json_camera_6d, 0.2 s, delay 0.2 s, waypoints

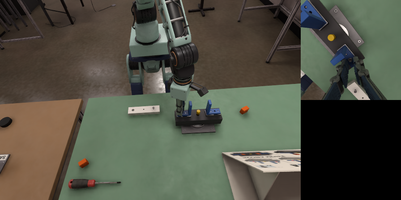R 130 42 729, 10 63 77, -39 74 -55, 15. Base. Camera 705, -10 -63 -77
{"arm": {"position": [0.130, 0.042, 0.729], "rotation": [0.914, 0.248, -0.321, -0.394, 0.736, -0.551], "gripper": 0.015}, "base": [0.000, 0.000, 0.000]}

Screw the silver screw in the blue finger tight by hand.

{"arm": {"position": [0.130, 0.043, 0.726], "rotation": [0.991, -0.135, -0.022, 0.089, 0.762, -0.641], "gripper": 0.015}, "base": [0.000, 0.000, 0.000]}
